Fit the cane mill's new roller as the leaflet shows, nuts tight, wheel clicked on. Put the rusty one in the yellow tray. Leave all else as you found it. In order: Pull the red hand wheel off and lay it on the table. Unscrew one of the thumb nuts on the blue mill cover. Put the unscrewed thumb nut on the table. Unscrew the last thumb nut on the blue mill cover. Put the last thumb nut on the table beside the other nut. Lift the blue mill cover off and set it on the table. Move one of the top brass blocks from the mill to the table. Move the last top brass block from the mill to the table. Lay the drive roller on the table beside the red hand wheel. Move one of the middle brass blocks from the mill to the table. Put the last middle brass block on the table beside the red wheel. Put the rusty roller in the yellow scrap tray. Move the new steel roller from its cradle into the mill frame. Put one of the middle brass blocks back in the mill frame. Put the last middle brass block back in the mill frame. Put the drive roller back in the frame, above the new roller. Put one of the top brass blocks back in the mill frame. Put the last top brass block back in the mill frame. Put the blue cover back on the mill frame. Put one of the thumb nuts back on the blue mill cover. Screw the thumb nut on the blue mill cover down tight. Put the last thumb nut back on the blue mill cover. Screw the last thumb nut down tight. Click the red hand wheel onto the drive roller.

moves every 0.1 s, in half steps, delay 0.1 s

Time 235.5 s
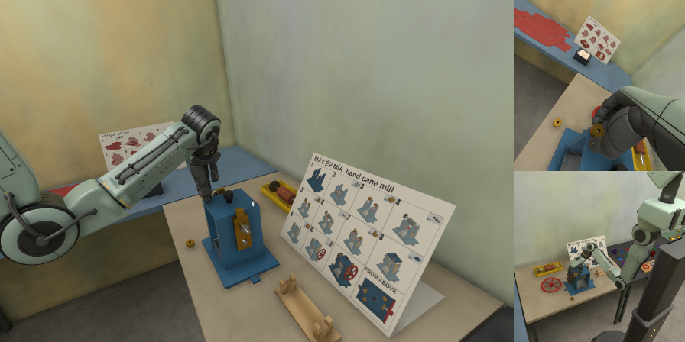C523 R452589427500600500473500596025t519533649i531576650m508577650r487549580e403556345

R500500500500532500500i500501499m500495500
R500500500500562500500t501509498i499495499m500497499
R497500497500572500500t503526492i498487497m499491495r500500497
R499500496500570500500t505540485i497480494m499483491r500500496
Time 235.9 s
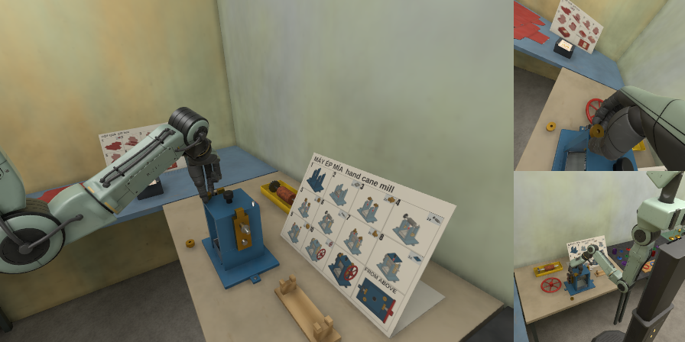C523 R452589427500600500503500600022t519533649i531573650m508575651r487549580e398557341

R501500499500566500500t505542482i497479492m499479489
R501498499500564497500i496478492m499477489r500500497
R501498496500562497500i496479491r500500497
R501500496500560500500r500500497
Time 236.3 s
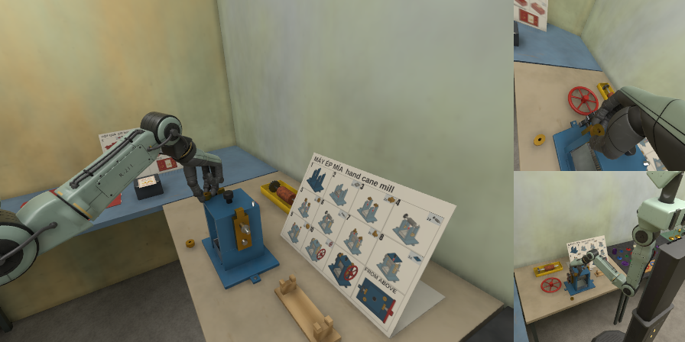C523 R452589427500600500551500586019t519536648i531572650m510576650r487549575e391557334

R503500494500560500500t506540482r500501497
R502500493499552499500m496477488r500501497
R501498496499528499500
Rr500501497
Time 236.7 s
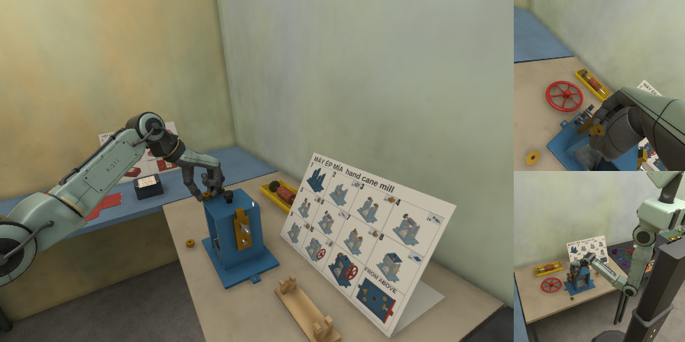C523 R452589427501600500580499560018t519537648i531572650m509576650r487550571e391557333

R503498494499502501500
hold
Ri496478491r500501498
R502498493499510499500
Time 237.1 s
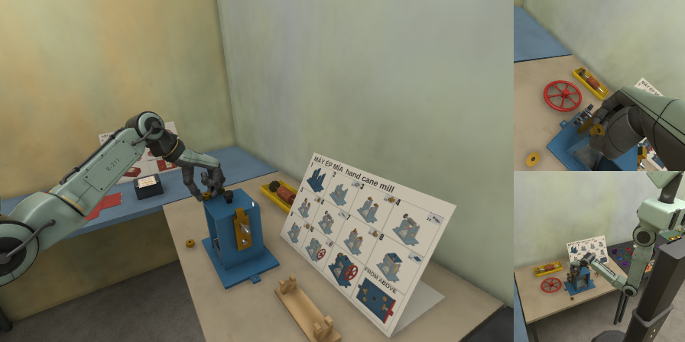C523 R452589427500600500581500558018t519537648i531572650m508575650r487551568e391557333

R500498494499534499500
R500500494499556501500
R500500494499564501500
R499498493499564501500
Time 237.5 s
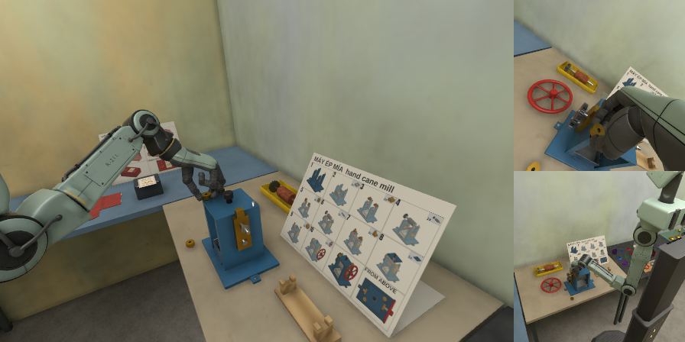C523 R452589427500600501595500532017t518537648i532572650m508575650r487551567e392557336

R499498493497564500500t509539483m499478489
R499498493497556500500
R499498493497532503500
R497498491497510503500
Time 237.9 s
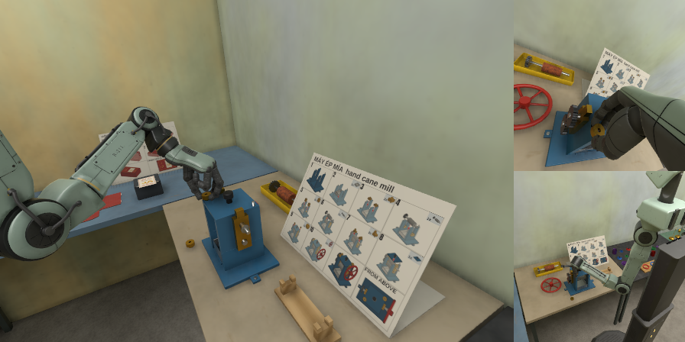C523 R452589427501600501600499491017t515538648i532571650m508575650r487551567e395557345

R497498491t513539483
hold
R499498496500500500500
hold
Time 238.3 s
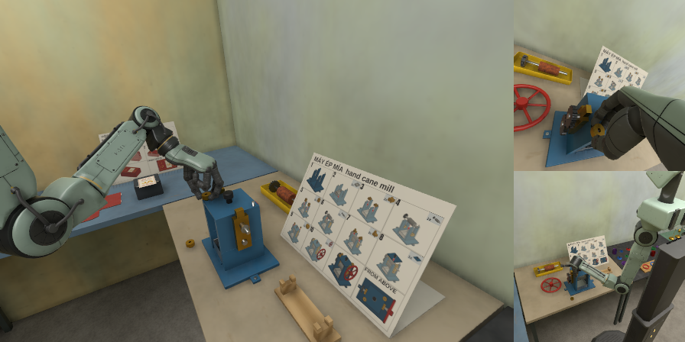C523 R452589427501600500599499490017t515537648i532571650m508575650r487551567e396557347

Rt514539483i495479491
hold
R499500499500500500500
hold
